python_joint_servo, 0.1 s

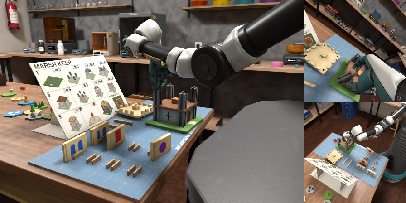R joints 51 16 51 -25 -88 71, 594 -487 172, 2 0 -100, 11 -99 0, 38, tips 15 20 124, 23 73 125, 6 73 125, -10 40 66, -22 40 59. Torso joints 347. Base. Camera 88 248 357, 57 -78 -27, -81 -59 0
arm.servo_j([0.896, 0.282, 0.893, -0.430, -1.541, 1.231])
arm.gripper.move(0.038)
arm.move_thumb(0.015, 0.020, 0.124)
arm.move_index(0.023, 0.073, 0.125)
arm.move_middle(0.006, 0.073, 0.125)
arm.move_ring(-0.010, 0.040, 0.066)
arm.move_little(-0.022, 0.040, 0.059)
torso.move(0.347)
base.move(0.000, 0.000, 0.000)

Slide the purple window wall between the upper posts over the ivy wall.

arm.servo_j([0.815, 0.283, 1.114, -0.390, -1.622, 1.107])
arm.move_little(-0.021, 0.040, 0.058)
